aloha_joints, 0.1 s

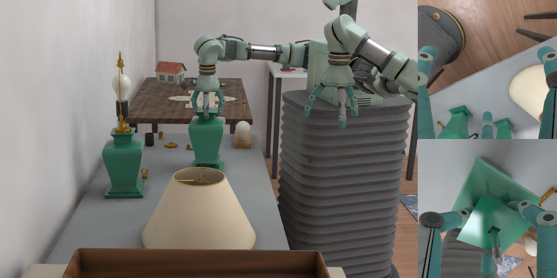R joints 95 12 -84 79 -131 125 -46, 536 -33 937, -2 -5 -100, -35 -93 5, 50, tips 0 -24 145, 33 18 146, -33 18 146. L joints 122 86 -87 123 -140 162 47, 289 438 1037, 0 0 -100, 22 97 0, 142, tips 0 82 147, 71 -41 147, -71 -41 147. Torso joints 278. Base. Camera 1015 1737 1421, -25 -92 -30, -97 26 1
[2.136, 1.493, -1.515, 2.139, -2.443, 2.833, 0.821, 1.00, 0.000, 0.082, 0.147, 0.071, -0.041, 0.147, -0.071, -0.041, 0.147, 1.655, 0.218, -1.466, 1.383, -2.283, 2.186, -0.803, 0.35, 0.000, -0.024, 0.145, 0.033, 0.018, 0.146, -0.033, 0.018, 0.146, 0.278, 0.000, 0.000, 0.000]

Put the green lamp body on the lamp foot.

[2.137, 1.494, -1.515, 2.140, -2.443, 2.833, 0.820, 1.00, 0.000, 0.082, 0.147, 0.071, -0.041, 0.147, -0.071, -0.041, 0.147, 1.654, 0.216, -1.468, 1.382, -2.285, 2.185, -0.802, 0.24, 0.000, -0.013, 0.140, -0.014, 0.005, 0.119, 0.014, 0.005, 0.119, 0.278, 0.000, 0.000, 0.000]
